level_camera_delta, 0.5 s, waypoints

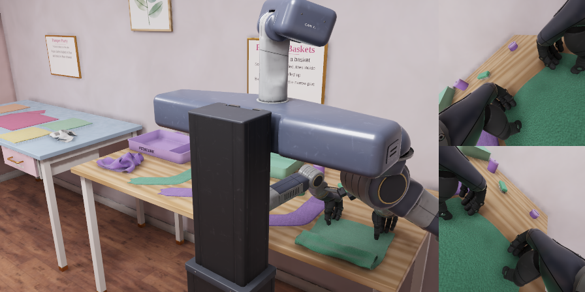R 526 733 1198, 0 100 5, 46 -5 89, 30, tips 14 23 124, 21 68 125, 4 68 125, -12 69 121, -28 71 110. L 399 733 1294, 6 100 1, -74 5 -68, 30, tips 15 -23 124, 21 -68 126, 4 -69 125, -12 -69 122, -28 -71 109. Base. Camera 751, -1 32 95, 100 2 0

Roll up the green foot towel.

R501505500500500500489t501501500i500493500m500491500r500491500l500490500 L500505500500500500484t500492500i500512500m500509501r500509500l500509500 B500500500
